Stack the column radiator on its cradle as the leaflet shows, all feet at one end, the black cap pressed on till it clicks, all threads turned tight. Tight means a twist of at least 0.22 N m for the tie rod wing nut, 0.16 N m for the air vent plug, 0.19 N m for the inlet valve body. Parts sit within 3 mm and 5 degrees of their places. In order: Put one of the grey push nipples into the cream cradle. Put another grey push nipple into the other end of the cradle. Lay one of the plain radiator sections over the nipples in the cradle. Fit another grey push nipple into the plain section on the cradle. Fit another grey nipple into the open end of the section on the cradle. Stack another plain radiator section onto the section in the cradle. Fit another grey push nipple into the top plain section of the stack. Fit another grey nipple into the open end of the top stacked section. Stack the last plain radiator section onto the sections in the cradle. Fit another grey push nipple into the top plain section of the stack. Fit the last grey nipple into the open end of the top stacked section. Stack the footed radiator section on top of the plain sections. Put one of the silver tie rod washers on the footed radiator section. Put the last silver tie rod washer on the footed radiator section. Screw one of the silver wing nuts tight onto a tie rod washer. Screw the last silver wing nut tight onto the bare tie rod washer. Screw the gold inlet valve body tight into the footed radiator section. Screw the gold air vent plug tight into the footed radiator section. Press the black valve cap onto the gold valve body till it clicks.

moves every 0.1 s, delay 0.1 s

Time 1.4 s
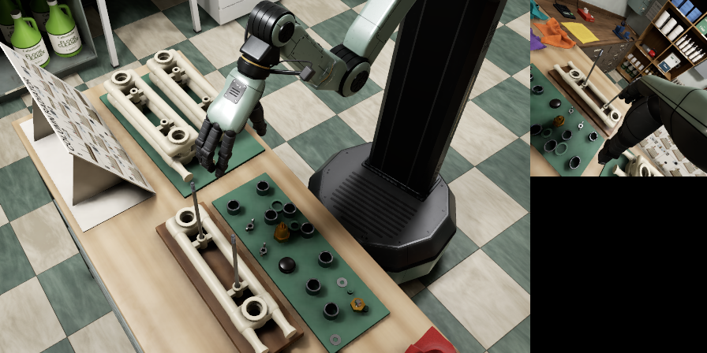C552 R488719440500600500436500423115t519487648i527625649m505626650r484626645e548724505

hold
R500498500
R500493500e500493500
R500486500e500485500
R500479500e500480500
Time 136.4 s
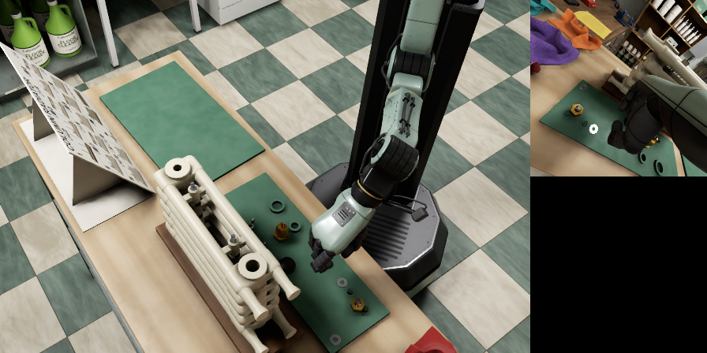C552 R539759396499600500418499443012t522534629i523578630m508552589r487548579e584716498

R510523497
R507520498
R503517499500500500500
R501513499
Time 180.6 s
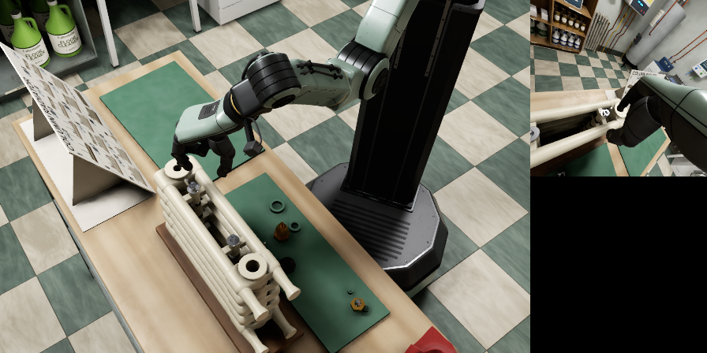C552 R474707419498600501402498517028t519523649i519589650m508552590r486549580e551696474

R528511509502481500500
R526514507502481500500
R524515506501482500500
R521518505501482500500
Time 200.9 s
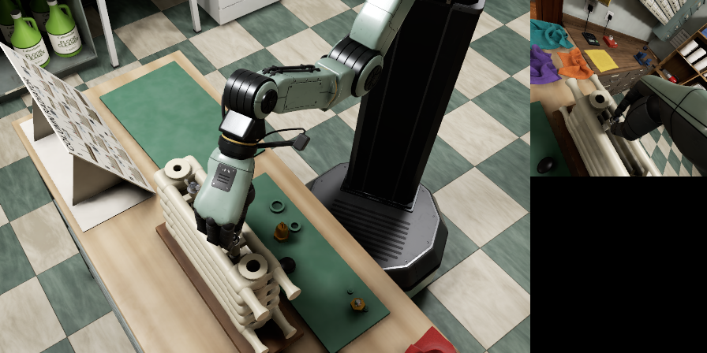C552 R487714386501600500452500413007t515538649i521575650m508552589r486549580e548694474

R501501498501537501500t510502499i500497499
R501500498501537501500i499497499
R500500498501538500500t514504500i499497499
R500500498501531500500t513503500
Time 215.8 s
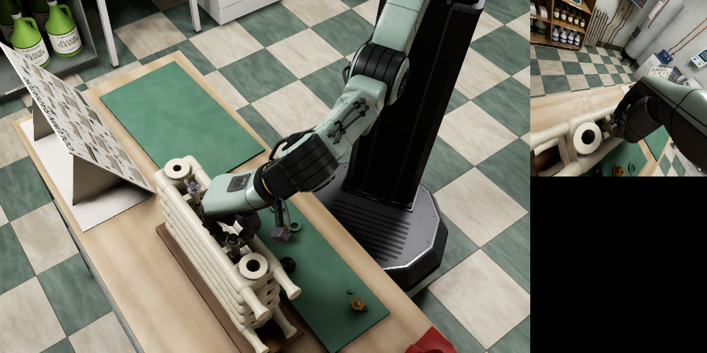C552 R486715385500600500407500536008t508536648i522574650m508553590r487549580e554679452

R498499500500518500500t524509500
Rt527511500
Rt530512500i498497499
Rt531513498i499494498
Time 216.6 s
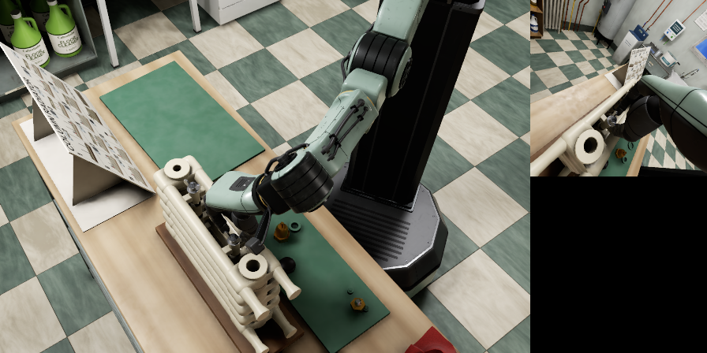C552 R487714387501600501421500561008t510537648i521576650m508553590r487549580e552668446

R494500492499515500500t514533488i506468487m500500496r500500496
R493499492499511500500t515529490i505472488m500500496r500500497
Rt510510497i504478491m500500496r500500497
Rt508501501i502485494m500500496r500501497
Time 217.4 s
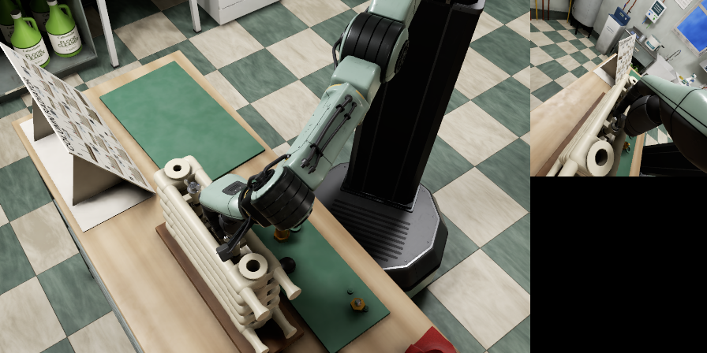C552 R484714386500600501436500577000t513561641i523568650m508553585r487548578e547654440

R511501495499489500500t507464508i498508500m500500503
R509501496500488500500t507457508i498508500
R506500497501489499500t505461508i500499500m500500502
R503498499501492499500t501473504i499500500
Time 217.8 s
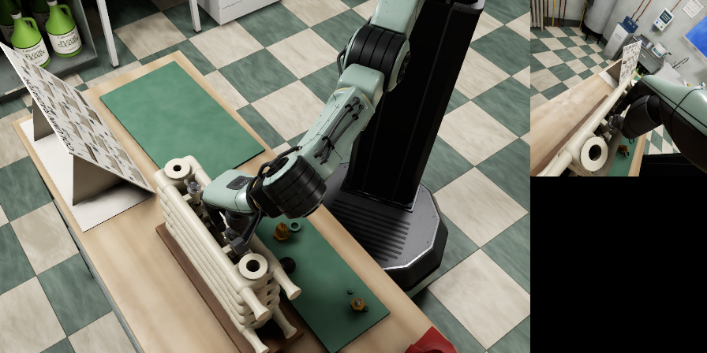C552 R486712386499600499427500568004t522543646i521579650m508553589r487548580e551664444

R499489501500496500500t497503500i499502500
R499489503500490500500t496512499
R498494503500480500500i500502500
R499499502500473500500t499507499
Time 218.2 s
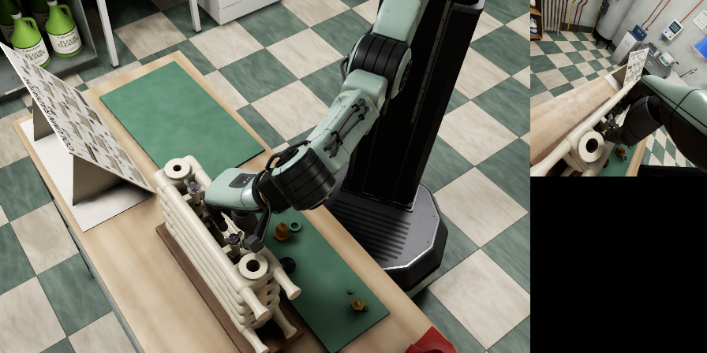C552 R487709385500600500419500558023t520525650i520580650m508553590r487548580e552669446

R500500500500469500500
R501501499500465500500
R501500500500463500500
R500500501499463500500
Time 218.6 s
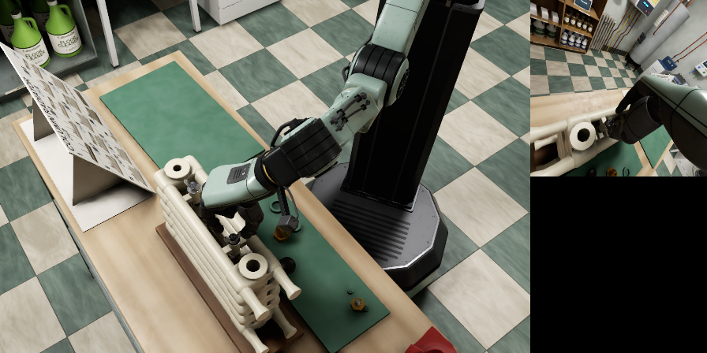C552 R487709385500600501401500515016t520531649i520580650m508553590r487548580e555683456

R500500501499463500500
R500500500499463500500
R500500499499464500500
R500502500499467499500
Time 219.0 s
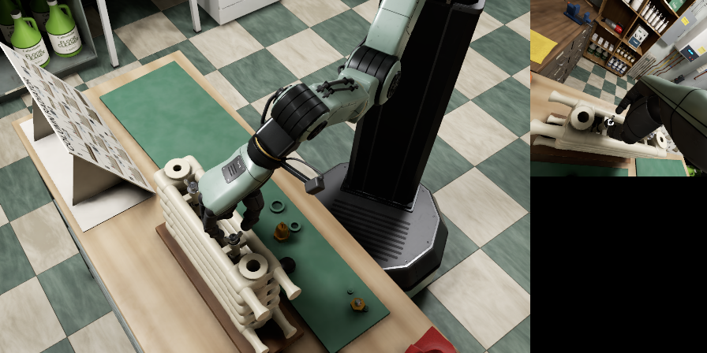C552 R487709386499600501409500460016t520531649i520580650m508553590r487548580e554692466

R500507500500480499500
R500510500
R500513500
R500512499t500503500i500497500
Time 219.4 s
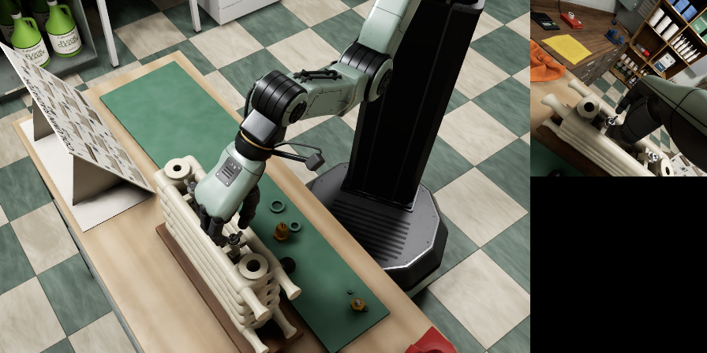C552 R487711386499600501426500433016t520531649i520580650m508553590r487548580e551694470

R501508500t500501500
Rt502517496i502484496m500500498r500500498
Rt504531490i505471489m500499496r500500496
Rt506540484i507462483
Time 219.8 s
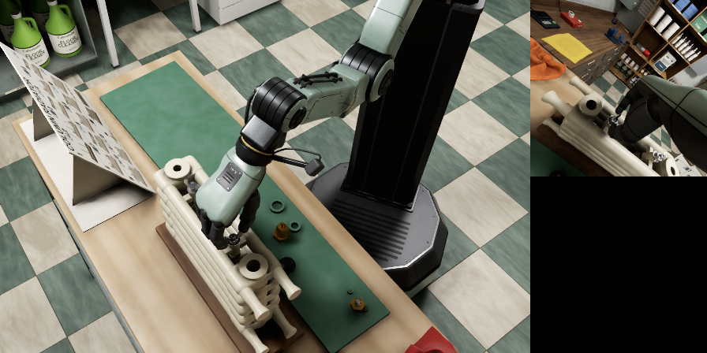C552 R487714386499600500425500433015t518532649i521579650m508553589r487549579e552695471

Rt507539484i506464483m500500496r500500496
Rt510530487i505471486m500500496r500500497
Rt510524490m500500496r500500497
Rm500500496r500501497
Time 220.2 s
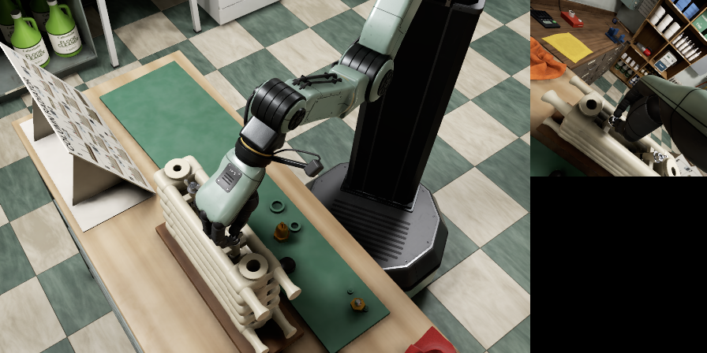C552 R487715386500600501425500433000t513548644i523569648m508552584r487549574e552695471

Rt509521492i505474489m500500496r500501497
R501500500500504500500t509515495i504480492m500500496r500501497
R502500499500515500500t508510498i503485495m500500497r500501497
R502501498500523500500t508505499i501492497m500501497r500501497
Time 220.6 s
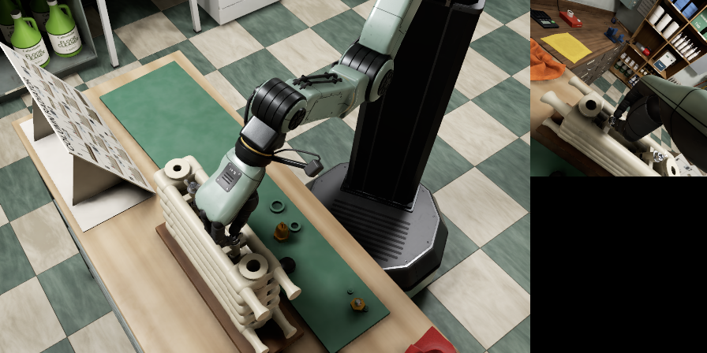C552 R487714386500600500424500435000t513547645i523568648m508552579r487550570e552695471

R503501496500526500500t507501501i499497499r500501498
R502501496500527500500t508499501i499500500m500502498r500501499
R501501496500528500500t509497502i498502501m500501500
R501501496500524500500t510496502i499503501m500500502r500500501
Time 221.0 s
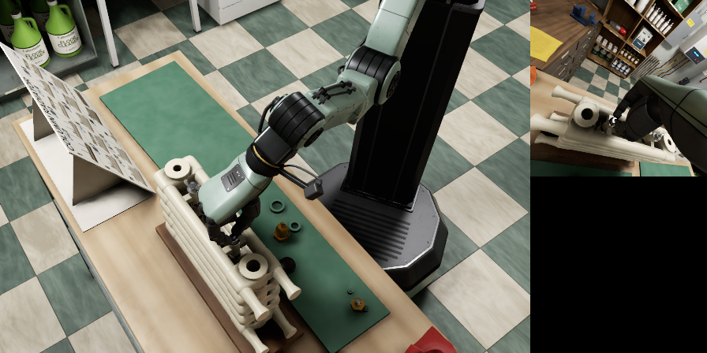C552 R487714385500600500406500467000t511545646i523568648m508554576r487551568e555693466

Rt509497502i499501500m500499504r500499503
R501501496501504501500i499501500m500499504r500499504
Rt509497502i499501501m500499505r500499504
Rt509497502i499502501m500499504r500499504
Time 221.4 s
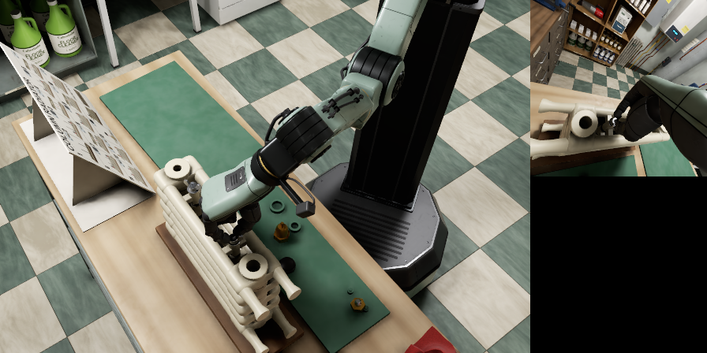C552 R486714385500600500401500488000t511544646i522569649m508553579r487550570e556690462

Rt509496502m500500504r500499504
R502502497500508500500m500500503r500499503
R501502497500518500500m500500503r500500503
R500502497500524500500r500500502
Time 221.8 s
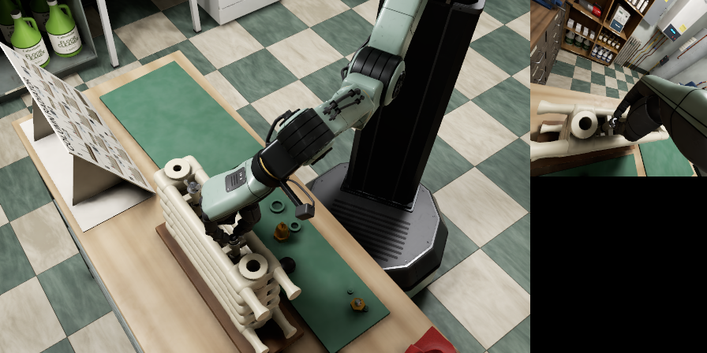C552 R486714385500600500400500497000t510544646i522569649m508552585r487549575e556687459

R500502497500527500500i499504501m500500502
R499502497500527500500
R499501497500526500500r500500501
R499501497501519500500
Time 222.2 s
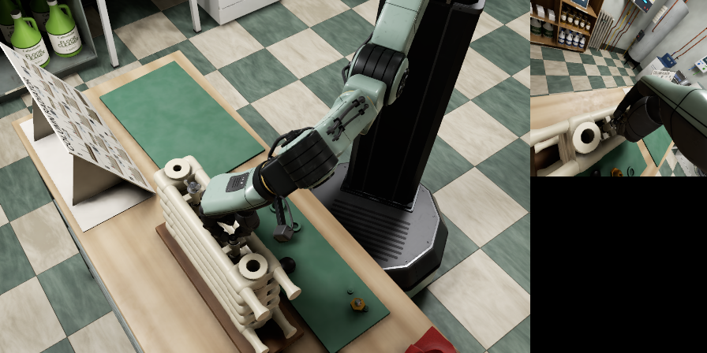C552 R486714385500600500404500529000t506543646i522568649m508552587r487549577e554680453

R499501496501509500500m500500501
R500501496
hold
hold
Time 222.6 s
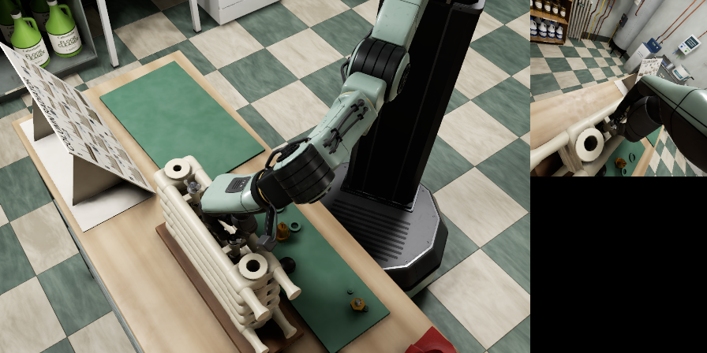C552 R486714385500600501411500545000t506543646i522569649m508552588r487549578e553675449

R499501497500512501500t513499502i499500500
R499501497500523501500t513503501i500497499m500500498r500500499
R498502497500522500500t514505501i501495499m500500496r500500497
R498502498500517500500t516503501i500497499
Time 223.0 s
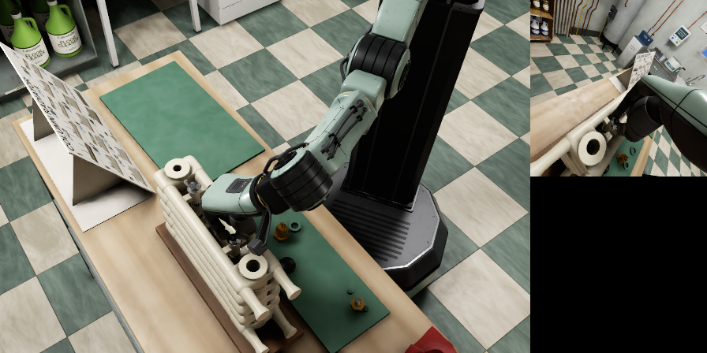C552 R486714385500600500419499558000t504544645i522568649m508552587r487549578e552669446

R498501498500514500500t516501502i500499500m500500496r500500497
R497501497500513500500t516500502i499501500m500500496r500500497
R497501498500512500500t517499503r500501497
R498501498499508500500t518498503i499502500m500501500r500501499
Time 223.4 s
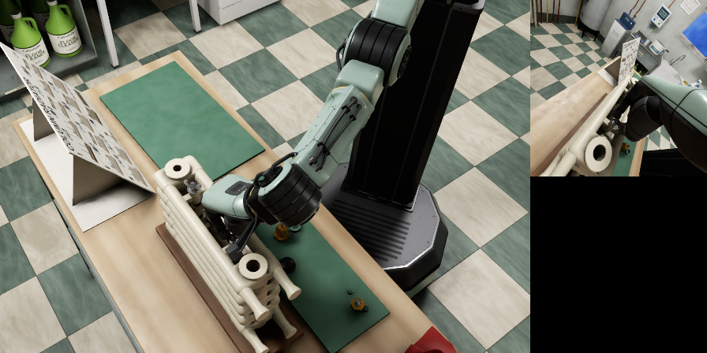C552 R485714385500600501433500574000t502545645i523567649m508552582r487549574e548656441

Rt517498503i499502501m500500503r500500501
Ri499503501r500499503
Rm500500503r500499503
R498501498500503501500t517497503m500500503r500500503
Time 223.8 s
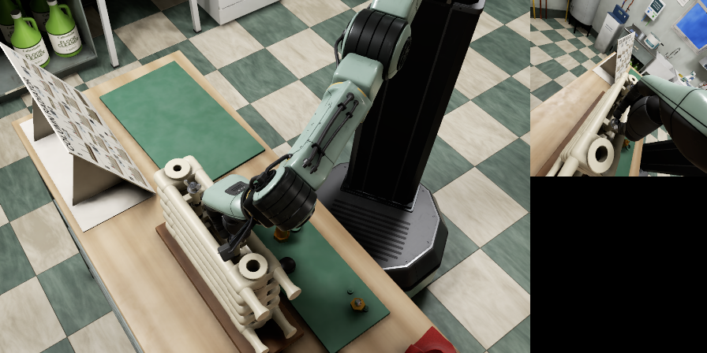C552 R485714385500600500437500578000t503545645i522568649m508552583r487549574e547652440

R499501498498506503500r500500502
R500501499496509506500t516497503
R501501499496511507500m500500501r500500501
R501501499496511507500
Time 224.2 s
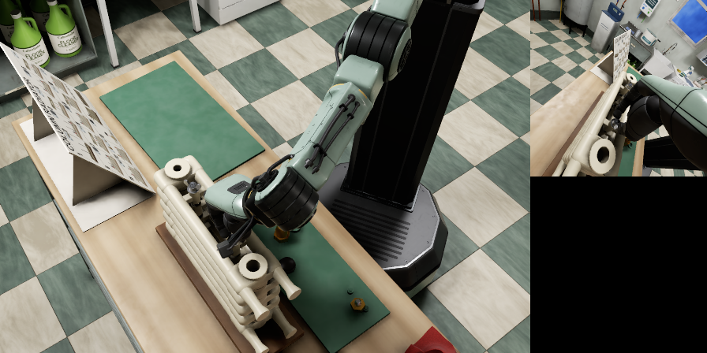C552 R485714385496600497442500582000t503545645i523568649m508552586r487549577e548654440

R501501499496511507500m500500501
R501501499497511506500
R500501499498508504500i498503501
Rr500499501
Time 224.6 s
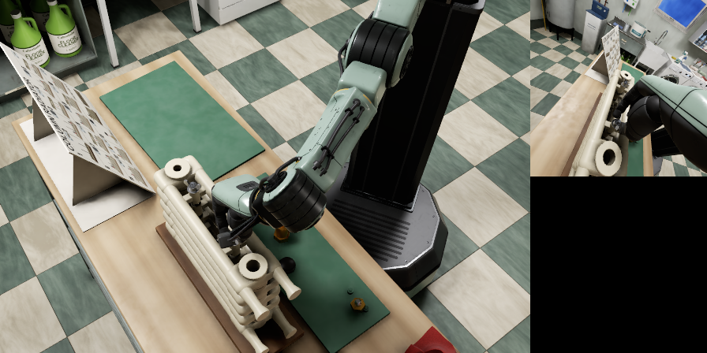C552 R485714385486599493454500589000t501546644i523568649m508552587r487549577e550657441

hold
hold
R501501499500496500500t516495504m500500501
R502501499500490500500t516492504i498506501
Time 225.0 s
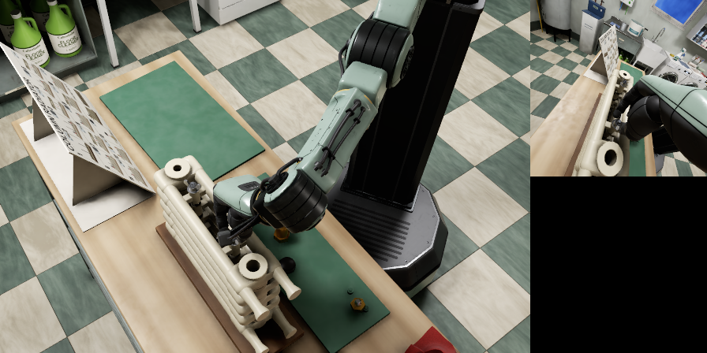C552 R485714385485598492456500590000t500546644i523568650m508552587r487548578e550657441

R503501499500487500500t516488504i498511500m500500502r500500501
R503501499500486500500t515486503i497513500
R503499500500487501500t515484504i497514501r500500501
R503497500500488501500t517483505i496515502
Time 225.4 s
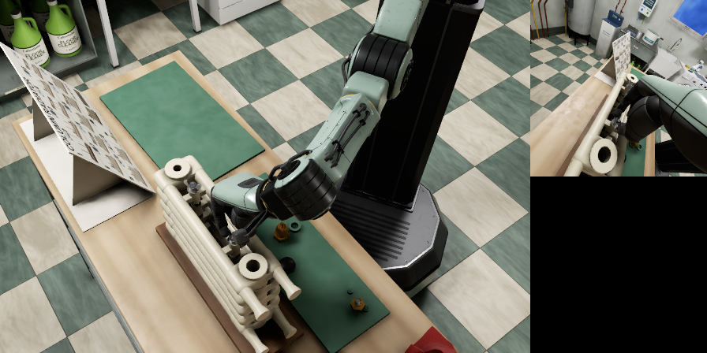C552 R486714385487599489438500579000t505544644i523570648m508552589r487548579e553670446

R502496501500489501500t516485504i496516502
R501494504500489500500t517493502i496512502
R501489505500491500500t502499500i497508500
R501484504500494501500t497499499i499503499
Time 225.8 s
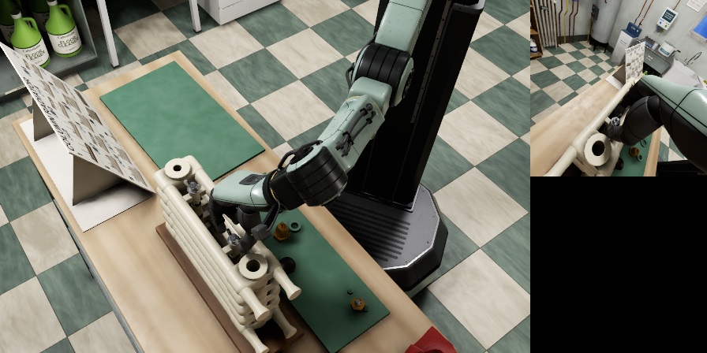C552 R487713385489599487424500565024t523526649i519586651m508552589r487548579e556678451

R503488504500491501500t494496499i500503499
R506496506501486500500i500501500
R509501510501483500500t499497500
R510502513501483500500
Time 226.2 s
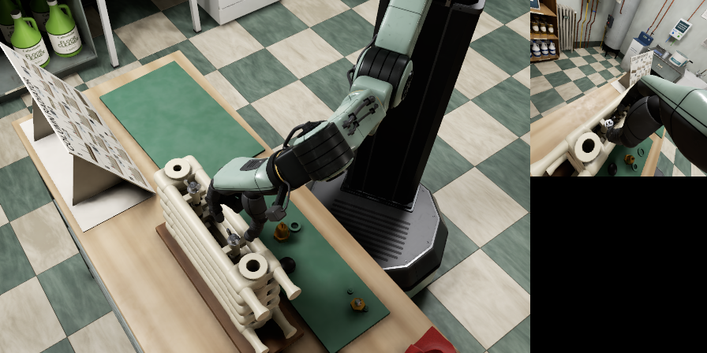C552 R489708387490598486415499553029t520523648i519590650m508552589r487548579e557684455

R511503515501482500500
R512503514501482500500
R513504514502482500500
R513504514502481500500
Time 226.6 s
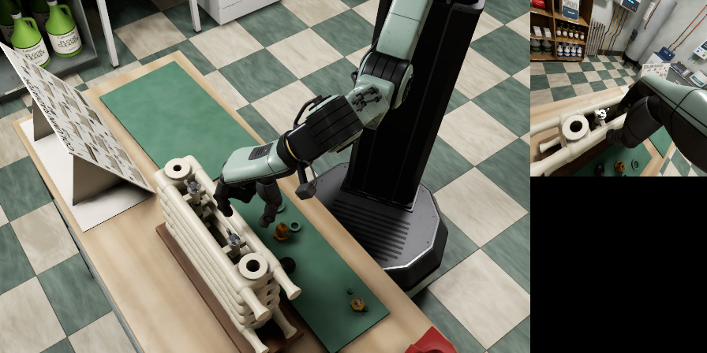C552 R494709393494599485404499528030t519522649i519590650m508552589r487548579e561695465

R513504515501481500500
R513504516501481500500
R513505515502481500500
R512507514502481499500
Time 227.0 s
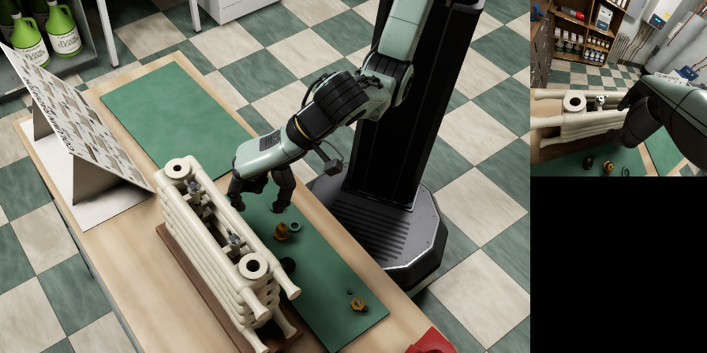C552 R499710400498599486400497499030t519522649i519590650m508552589r487548579e565703475

R511509513501481499500
R509510512501481500500
R507512511501481500500
R506514510502482500500
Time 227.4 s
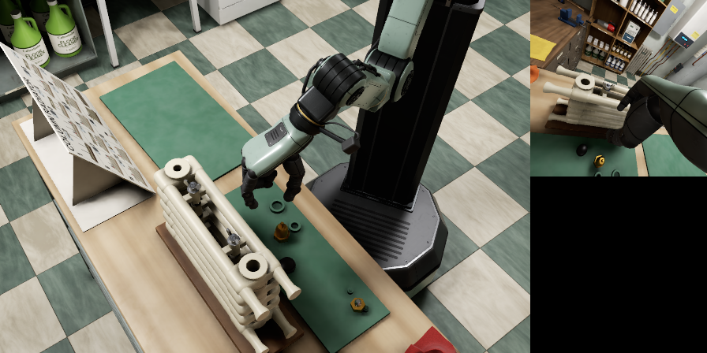C552 R504714406501599489405498470030t519522649i519590650m508552589r487548579e567709485

R504516508501482500500
R503517507501481500500
R503517507501481500500
R503518507501481501500
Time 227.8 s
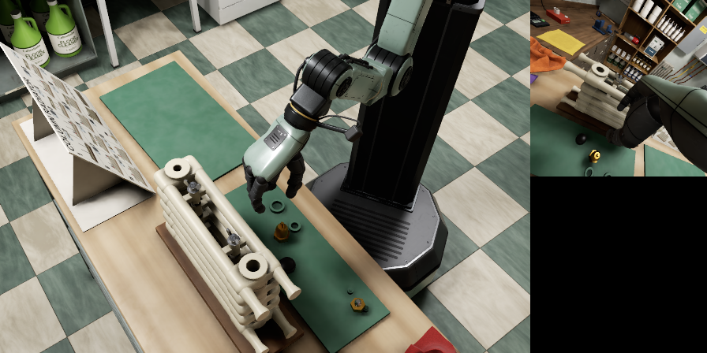C552 R507722410504600492419499441030t519522649i519590650m508552589r487548579e569713495

R502518507501481501500
R502517507501481500500
R502517507501481500500
R502518507501481501500
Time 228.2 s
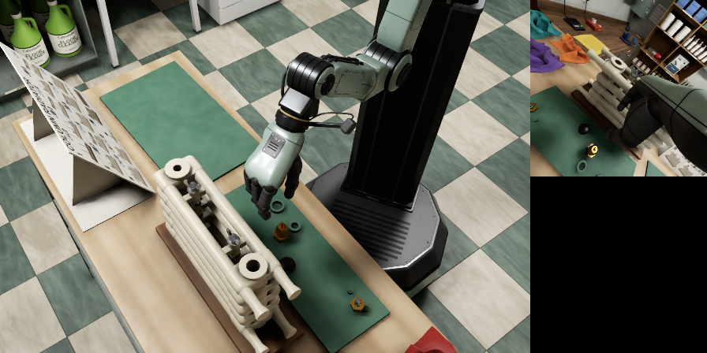C552 R508729413505600496440499420030t519522649i519590650m508552589r487548579e569714500

R502518507500482501500
R502517507500482501500
R502517506501481501500
R502518507501481501500
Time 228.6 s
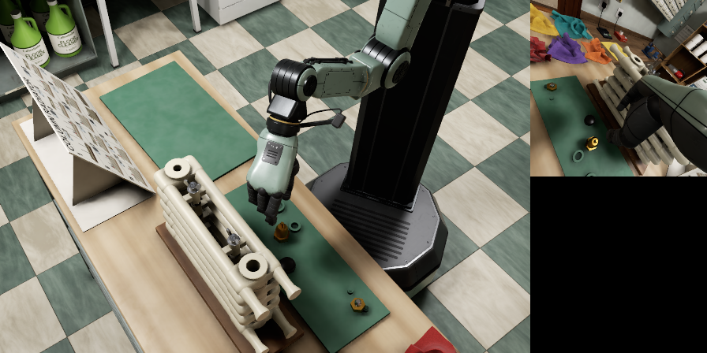C552 R509736416504600497462499407030t519522649i519590650m508552589r487548579e569715503

R502518507500481501500
R502518507500481501500
R502518507500481501500
R502519507500481501500
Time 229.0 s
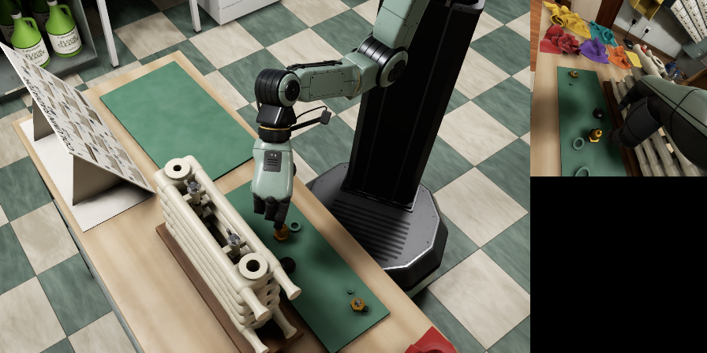C552 R509744419502600499491499400030t519522649i519590650m508552589r487548579e567715504

R502521506500482501500
R502523505500484501500
R502524504500489501500
R501522502500495501500
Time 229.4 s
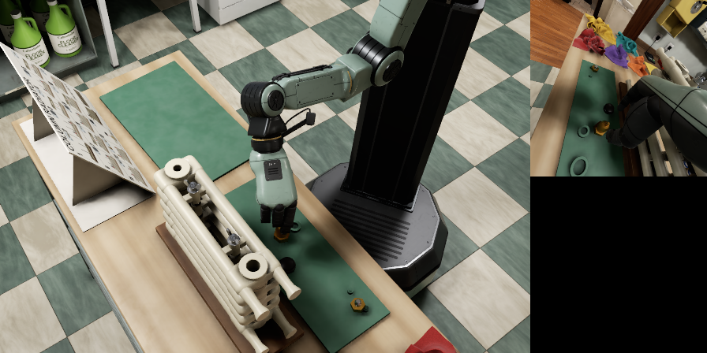C552 R510754422501600499518499402030t519522649i519590650m508552589r487548579e565714504

R500513501
R500504501
hold
R500500500
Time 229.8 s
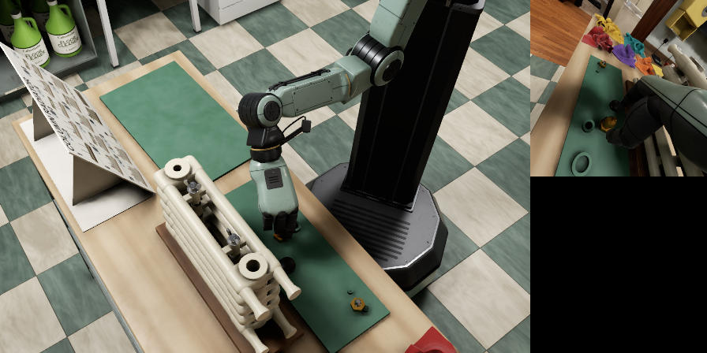C552 R510760422500600499523499403030t519522649i519590650m508552589r487548579e565714504

hold
R500506500
R500513500
R501517500501501500500
